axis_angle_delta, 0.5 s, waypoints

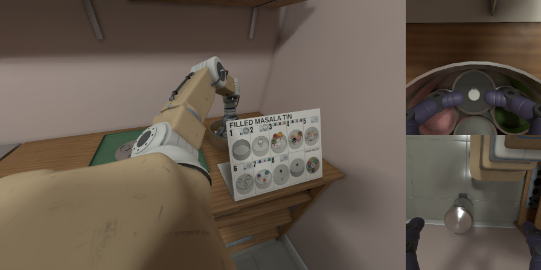R 273 -212 125, 0 0 -100, 0 100 0, 126, tips 0 -74 146, 0 74 147. L 348 614 45, 1 -27 -96, -100 -3 0, 23, tips 0 20 129, 0 -19 129. Base. Head 75 35. Camera 46 86 501, 22 78 -58, 96 -27 0

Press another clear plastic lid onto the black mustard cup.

right position: 0.0 0.1 0.0; rotation: 0.51 0.85 -0.13 0.1
left position: -0.1 0.0 2.4; rotation: -0.71 0.71 0.06 0.1; gripper: 2.9; thumb: 0.0 0.1 0.1; index: 0.0 -0.3 0.2
head: -0.2 0.1
